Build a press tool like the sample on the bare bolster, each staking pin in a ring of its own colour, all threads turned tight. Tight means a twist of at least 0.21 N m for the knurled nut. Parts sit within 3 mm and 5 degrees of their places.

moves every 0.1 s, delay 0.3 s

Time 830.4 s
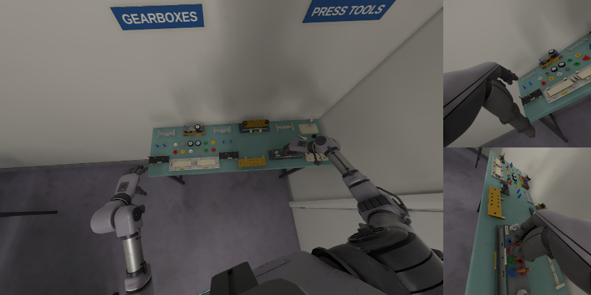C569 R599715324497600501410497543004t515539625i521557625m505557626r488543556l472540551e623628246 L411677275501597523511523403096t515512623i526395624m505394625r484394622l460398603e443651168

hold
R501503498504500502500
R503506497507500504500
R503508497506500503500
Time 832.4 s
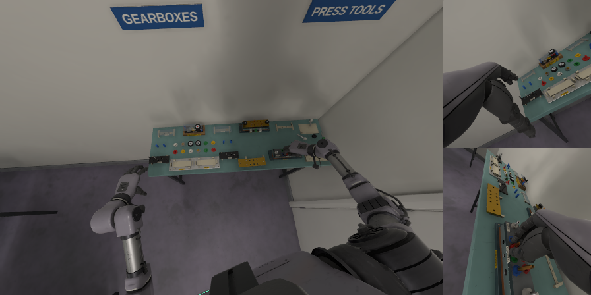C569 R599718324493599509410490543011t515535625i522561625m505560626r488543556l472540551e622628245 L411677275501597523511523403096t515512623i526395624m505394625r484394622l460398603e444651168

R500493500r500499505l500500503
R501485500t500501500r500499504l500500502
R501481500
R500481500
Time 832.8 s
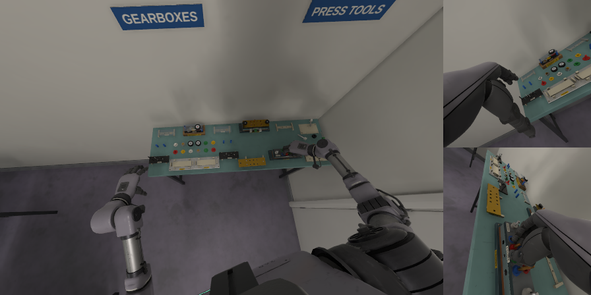C569 R599718324493599509410490543017t515531624i522563625m505562625r489541563l473538558e622628245 L411677275501597523511523403096t515512623i526395624m505394625r484394622l460398603e443651168

R499488500
hold
hold
hold
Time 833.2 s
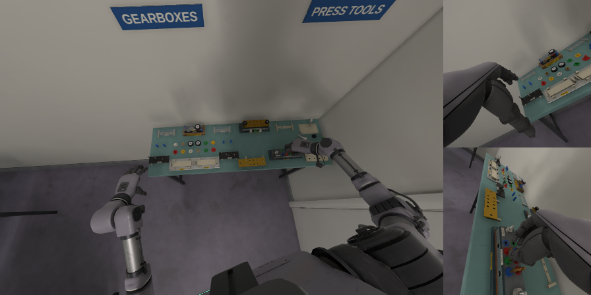C569 R599710324493599509410490543016t515531624i522563625m505562625r489540566l473538559e628623243 L411677275501597523511523403096t515512623i526395624m505394625r484394622l460398603e443651168

R504491501500502500500
R508484501499505500500t500498500i500502500m500502500
R517485502499511500500
R524494503499516500500
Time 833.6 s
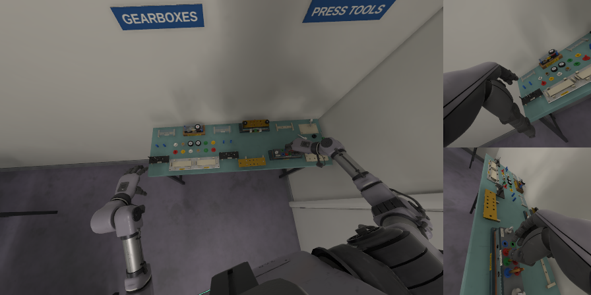C569 R599710324493599509410490543016t515531624i522563625m505562625r489540566l473538559e628622243 L411677275501597523511523403096t515512623i526395624m505394625r484394622l460398603e443651168

R528501504498518500500
R528504504498518500500
R528505504498519499500
R528505504498519499500
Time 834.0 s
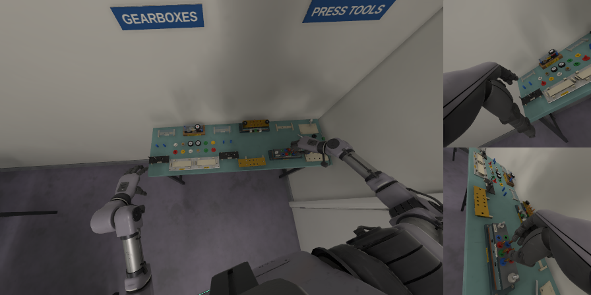C569 R607705325495599509419491558020t515529624i522564625m505564625r489540566l473538559e634614243 L411677275501597523511523403096t515512623i526395624m505394625r484394622l460398603e443651168

R528505504498519500500
R529505504499519500500
R528505504499518499500
R528505504498518500500
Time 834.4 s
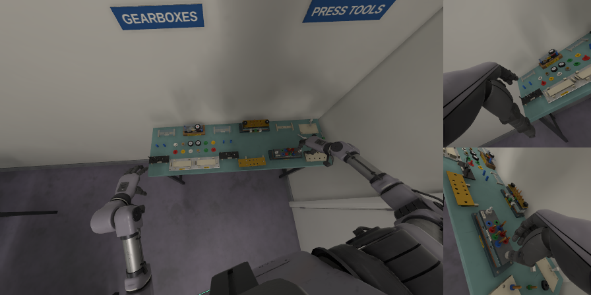C569 R619706326497600506438493578020t515529624i522564625m505564625r489540566l473538559e635611241 L411676277501597523510523403096t515512623i526395624m505394625r484394622l460398603e442650169

R528508505498519500500
R528512504498518500500
R519517502499513500500
R512519502500508500500
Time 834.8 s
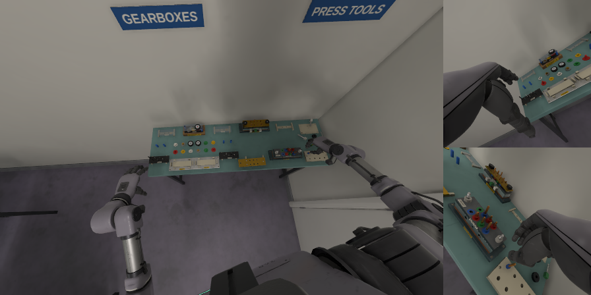C569 R630708328498600504461495592020t515529624i522565625m505564625r489540566l473538559e634612240 L411676277501597523510523403096t515512623i526395624m505394625r484394622l460398603e442650169

R505514501
R502506500500501499500
hold
hold
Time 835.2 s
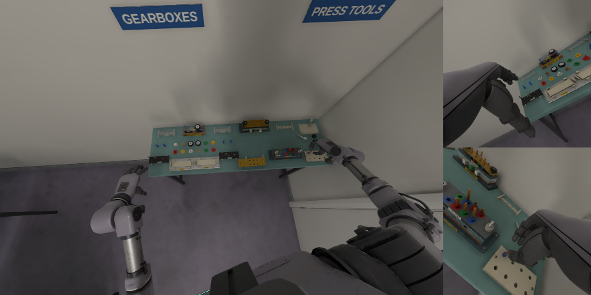C569 R637716330498600503475496597020t515529624i522565625m505564625r489540566l473538559e631620242 L411677275501597523511523403096t515512623i526395624m505394625r484394622l460398603e444651168

R499513500
R499526499500499499500
R498530499
R499523500
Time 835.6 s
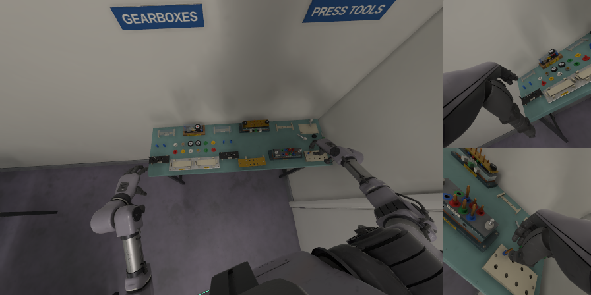C569 R638717330499600503476497597020t515529624i522565625m505564625r489540566l473538559e629621242 L411677275501597523511523403096t515512623i526395624m505394625r484394622l460398603e444651168

R501514500
hold
hold
Rt499502500m500499500
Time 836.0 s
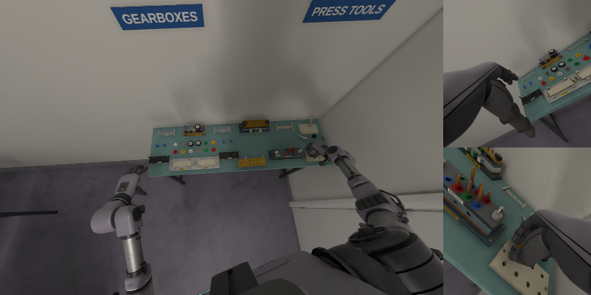C569 R637726329499600503476497597020t515529624i522564625m505564625r489540566l473538559e621627246 L411676277501597523510523403096t515512623i526395624m505394625r484394622l460398603e442650169

Rt499505500i500496500m500495500
hold
Rt499505500i500496500m500495500
R499501500t500505500i500496500m500495500
Rt500505500i500496500m500495500
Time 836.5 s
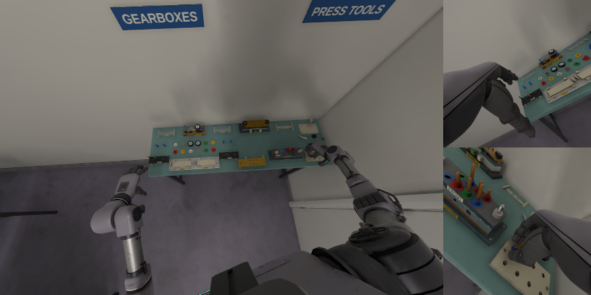C569 R637728330499600503475497597018t516531624i522564625m505563625r489540566l473538559e621629248 L411677275501597523511523403096t515512623i526395624m505394625r484394622l460398603e443651168

Rt500506500i500496500m500495500
Rt500502499i500496500m500500499
Ri500496500m500501499
Rt500505499i500499500m500498499
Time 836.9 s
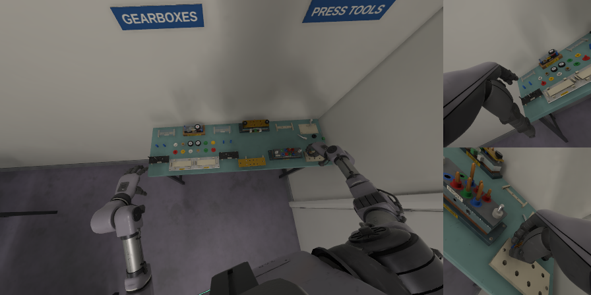C569 R638728330499600503475497597008t515534625i521558625m505557626r489540566l473538559e621629248 L411677275501597523511523403096t515512623i526395624m505394625r484394622l460398603e443651168

Rt501509498i500499499m500495499
Rt501514496i500497498m500494498r500500497l500500498
Rt501515495i500495497m500493497
Ri500494498r500500497l500500497
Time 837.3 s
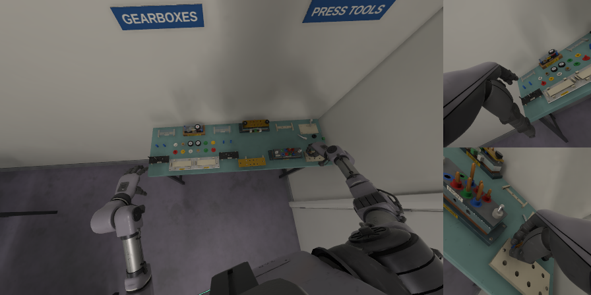C569 R638728330499600503475497597007t515534625i521555626m505556625r489540566l473538559e621629248 L411677275501597523511523403096t515512623i526395624m505394625r484394622l460398603e443651168

Rr500500497
Rl500500498
Rr500500497l500500498
R499499500
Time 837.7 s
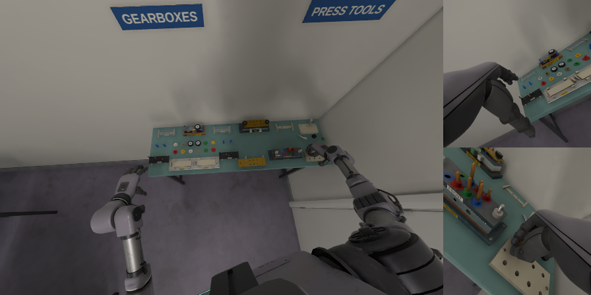C569 R638728330499600503475497597004t515537624i521556625m505555625r489540563l473538557e621629248 L411677275501597523511523403096t515512623i526395624m505394625r484394622l460398603e443651168

R499488500t502513496r500501497l500501498
R498474500
R489461498501497500500
R475457497500494500500t501512496r500501499l500501498
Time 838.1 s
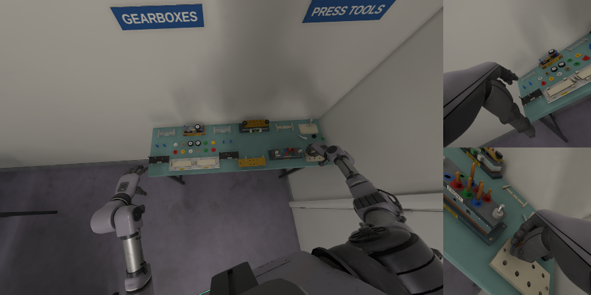C569 R637728330499600503475497597004t515537624i521556625m505555625r489540559l473538554e621629248 L411677275501597523511523403096t515512623i526395624m505394625r484394622l460398603e443651168

R459463495500491501500
R450473495500489501500
R445479494500488501500r500501499l500501499
R444480494500488501500
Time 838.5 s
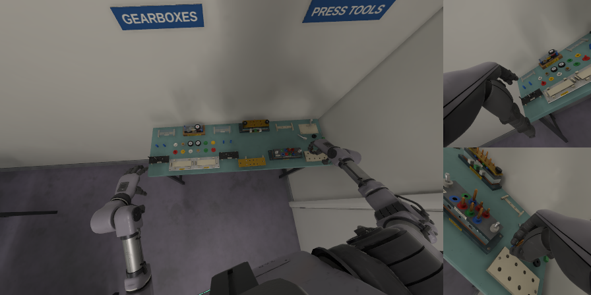C569 R633714329500600503471497596003t515538624i521556625m505555625r488541557l473539552e631620239 L411677275501597523511523403096t515512623i526395624m505394625r484394622l460398603e443651168

R444482493500488501500
R447487493500488500500
R459506495500490500500
R471524497500493501500
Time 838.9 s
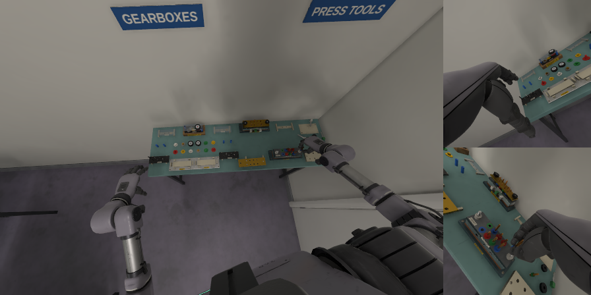C569 R612704327499600503457497590003t515538624i521556625m505555625r488543556l472540551e635616234 L411677275501597523511523403096t515512623i526395624m505394625r484394622l460398603e443651168

R482534498500496501500
R493531499
R500519500
R501508500
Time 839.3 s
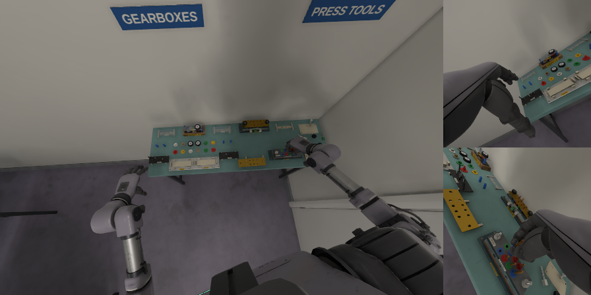C569 R595706324498600503444497583003t515538624i521556625m505555625r488543556l472540551e627625231 L411677275501597523511523403096t515512623i526395624m505394625r484394622l460398603e444651168

hold
hold
R502502499504500507500
R504504499507500512500
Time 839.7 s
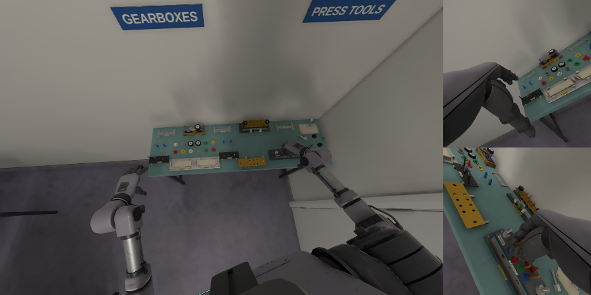C569 R593714324498600503443496582003t515538624i521556625m505555625r488543556l472540551e620632231 L411677275501597523511523403096t515512623i526395624m505394625r484394622l460398603e444651168

R506506499506500510500
R502507500
R499505501501500501500t500511497
hold
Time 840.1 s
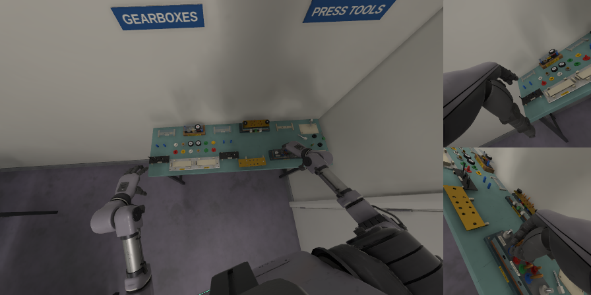C569 R593715324490599508444488582003t515538624i521556625m505555625r488543556l472540551e622630231 L411677275501597523511523403096t515512623i526395624m505394625r484394622l460398603e444651168

hold
Rm500492497
Rt500507497i500498499m500494497
Rt500502499i500499500m500498499
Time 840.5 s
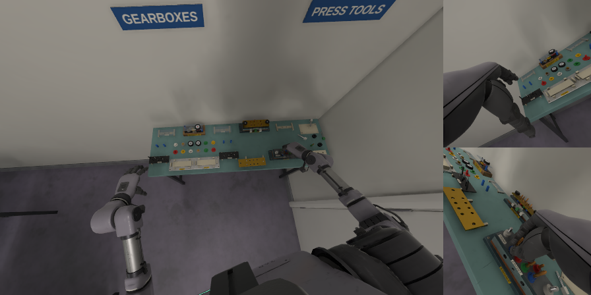C569 R593717324486598511444483581001t515539624i521554624m505555625r488543556l472540551e622630232 L411677275501597523511523403096t515512623i526395624m505394625r484394622l460398603e444651168

R500501499t500499500i500501500m500501500
Ri500501500
Rt500499500i500502500m500501500
Ri500502500m500502500
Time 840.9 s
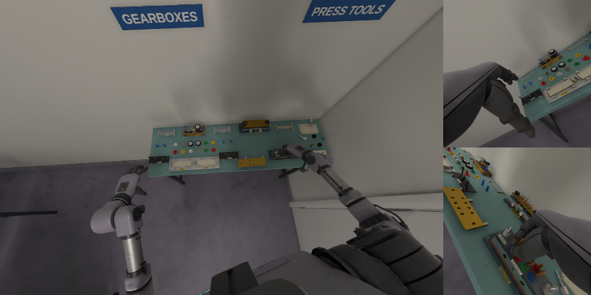C569 R593717324486598511444484581001t515538624i521553624m505555626r488543556l472540551e622630232 L411677275501597523511523403096t515512623i526395624m505394625r484394622l460398603e443651168

Rt500497500i500504500m500504500
Rt500495500i501507501m500507500r500499503l500499502
Rr500499505l501498505
Rm500502500r500499505l501498506
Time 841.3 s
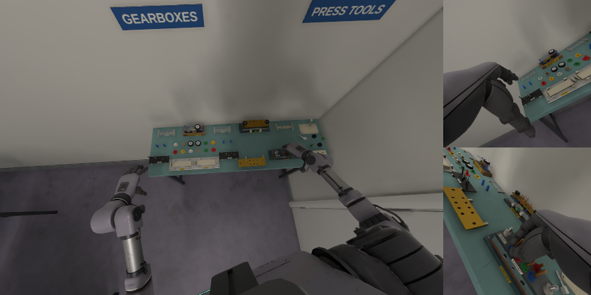C569 R593717324486598510444484581004t515537624i521555624m505557626r488543556l472540551e622630232 L411677275501597523511523403096t515512623i526395624m505394625r484394622l460398603e443651168

R500498501r500499505l500499505
R501488501r500499505l500499504
R501478500r500499504
R501471500
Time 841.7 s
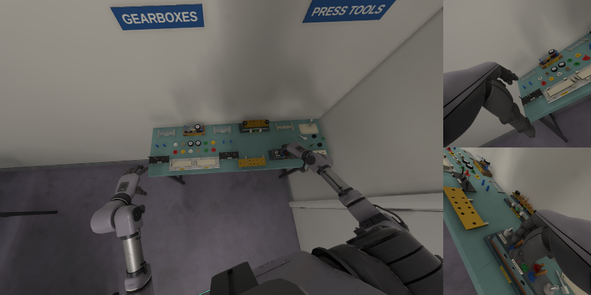C569 R593717324486598510444484581015t515532624i522562625m505563626r488542560l473538555e622630232 L411677275501597523511523403096t515512623i526395624m505394625r484394622l460398603e443651168

R500473500
R499481500
hold
hold
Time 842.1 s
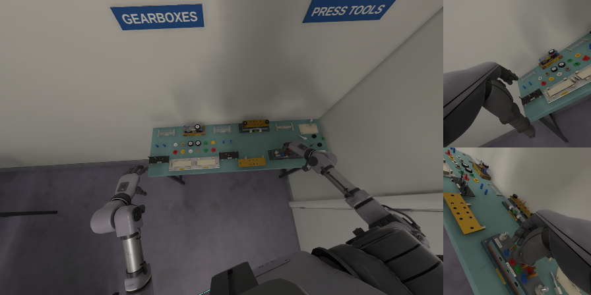C569 R594710324486599510444484581015t515532624i522562625m505563626r489540565l473537559e627625231 L411677275501597523511523403096t515512623i526395624m505394625r484394622l460398603e443651168

hold
R506496502500503500500
R514493505499507500500t500498500i500502500m500501500
R526496509499512499500t500497500m500502500
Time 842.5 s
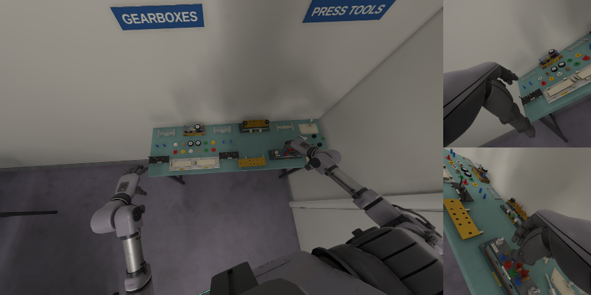C569 R593705324486599510444484581015t515532624i522562625m505563626r489540566l473537559e631621231 L411677275501597523511523403096t515512623i526395624m505394625r484394622l460398603e443651168

R535504513498516498500i500502500
R538509514498518497500
R540510515498520497500
R540509514498520498500
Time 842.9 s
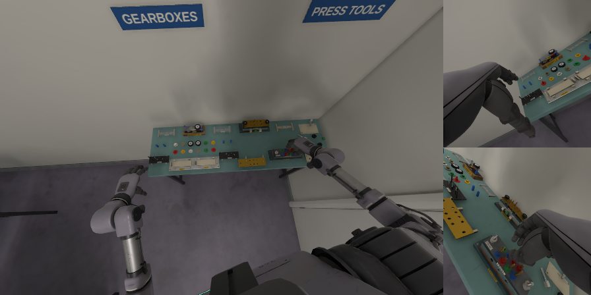C569 R599702326488599511453485587018t515530624i522563625m505563626r489540566l473537559e631618231 L411676277501597523510523403096t515512623i526395624m505394625r484394622l460398603e442650169

R540509514498519498500
R540509515498519498500
R540510515497519498500
R540509515497519498500
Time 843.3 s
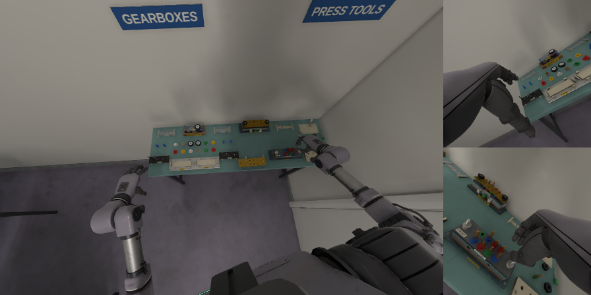C569 R615707332493599510476489596021t514529624i522564625m505564626r489540566l473537559e630622233 L411677275501597523511523403096t515512623i526395624m505394625r484394622l460398603e443651168

R540509515497519498500
R540512515497519498500
R537515514498518498500
R526519510498513499500
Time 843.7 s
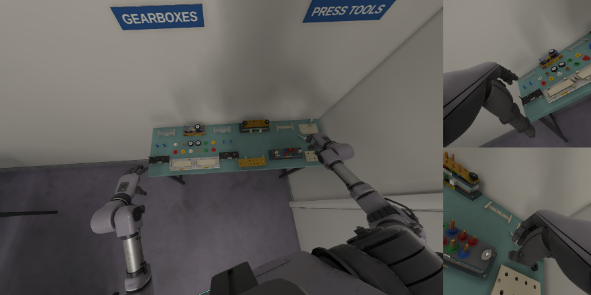C569 R632709337497600507503493600021t514529624i522564625m505564626r489540566l473537559e625625238 L411676277501597523510523403096t515512623i526395624m505394625r484394622l460398603e442650169

R514522505499507499500
R504515502
R501507500500501499500
hold
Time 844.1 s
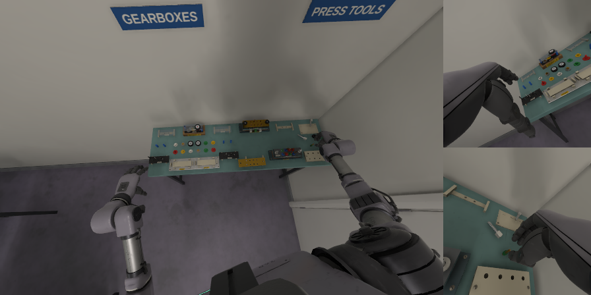C569 R646716343500600504525496597021t514529624i522564625m505564626r489540566l473537559e618631249 L411677275501597523511523403096t515512623i526395624m505394625r484394622l460398603e444651168

hold
R497512502
R495522502
R495525503
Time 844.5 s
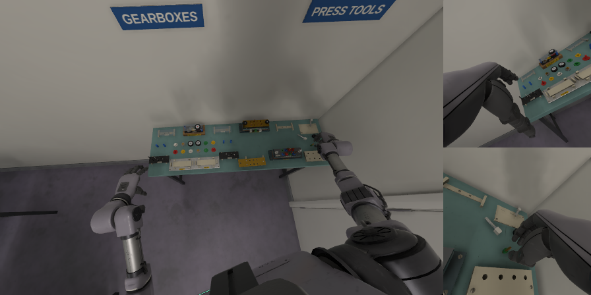C569 R647719343501600503528497596021t514529624i522564625m505564626r489540566l473537559e613632252 L411676277501597523510523403096t515512623i526395624m505394625r484394622l460398603e442650169

R498520501
R501511500
hold
hold
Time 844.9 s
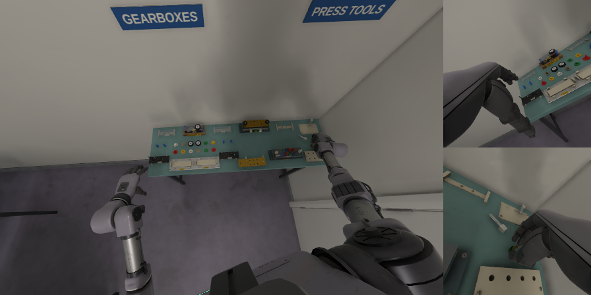C569 R646727344500600504527497596021t514529624i522564625m505564626r489540566l473537559e607635260 L411677275501597523511523403096t515512623i526395624m505394625r484394622l460398603e444651168

Rt501503500i500498500m500498500
Rt501506500i500495500m500494500
hold
Rt500505500i500495500m500494500
